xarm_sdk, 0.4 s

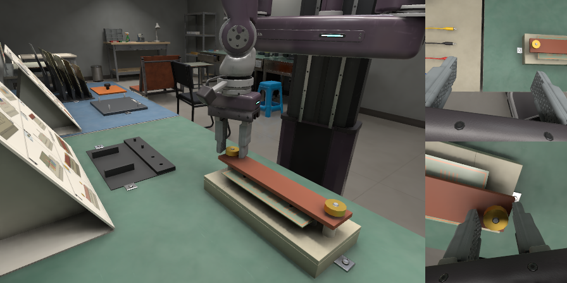R 324 -44 93, 0 1 -100, 17 -99 -1, 41. L 301 379 352, 53 -23 -82, -40 -92 0, 94. Base. Camera 749 232 324, -73 -56 -39, -62 79 2
right.set_servo_cartesian([323.9, -44.2, 92.8, -179.7, 0.0, 9.7])
right.set_gripper_position(372)
left.set_servo_cartesian([301.4, 378.7, 351.6, -179.7, -35.3, -23.8])
left.set_gripper_position(850)
base.move(0.0, 0.0, 0.0)

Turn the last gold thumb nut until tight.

right.set_servo_cartesian([323.0, -43.9, 93.2, -179.7, 0.1, 58.8])
left.set_servo_cartesian([301.2, 378.7, 351.6, -179.6, -35.4, -23.9])
base.move(-0.1, 0.1, 0.0)
